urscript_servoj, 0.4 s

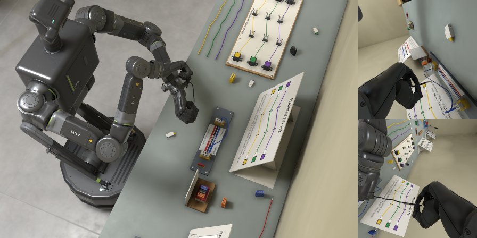R joints 80 6 -53 104 39 -87 -21, 510 81 371, 75 -13 -64, 17 99 0, 0, tips 17 38 107, 19 51 108, 7 44 68, -10 41 61, -21 40 55. L joints 33 34 -43 111 34 -39 -60, 544 80 131, 90 0 -44, 1 100 0, 0, tips 18 -39 106, 20 -49 107, 7 -44 68, -10 -40 60, -21 -39 55. Torso joints 304. Base. Camera 862 -722 1724, -21 43 -88, 92 39 -4
servoj([1.3913, 0.1049, -0.9217, 1.8086, 0.6794, -1.5128, -0.3711]) # right
rq_move(255) # right
set_thumb([0.017, 0.038, 0.107]) # right
set_index([0.019, 0.051, 0.108]) # right
set_middle([0.007, 0.044, 0.068]) # right
set_ring([-0.010, 0.041, 0.061]) # right
set_little([-0.021, 0.040, 0.055]) # right
servoj([0.5710, 0.6010, -0.7455, 1.9417, 0.5872, -0.6845, -1.0396]) # left
rq_move(255) # left
set_thumb([0.018, -0.039, 0.106]) # left
set_index([0.020, -0.049, 0.107]) # left
set_middle([0.007, -0.044, 0.068]) # left
set_ring([-0.010, -0.040, 0.060]) # left
set_little([-0.021, -0.039, 0.055]) # left
set_torso([0.304])
set_base([0.000, 0.000, 0.0000])

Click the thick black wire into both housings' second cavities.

servoj([1.3398, 0.1488, -0.9383, 1.8004, 0.6459, -1.4223, -0.4159]) # right
set_thumb([0.018, 0.043, 0.104]) # right
set_index([0.020, 0.046, 0.105]) # right
servoj([0.5819, 0.6144, -0.7500, 1.9225, 0.6140, -0.6651, -1.0539]) # left
set_thumb([0.020, -0.056, 0.094]) # left
set_index([0.024, -0.033, 0.095]) # left
set_middle([0.007, -0.044, 0.064]) # left
set_ring([-0.010, -0.041, 0.057]) # left
set_little([-0.021, -0.040, 0.052]) # left
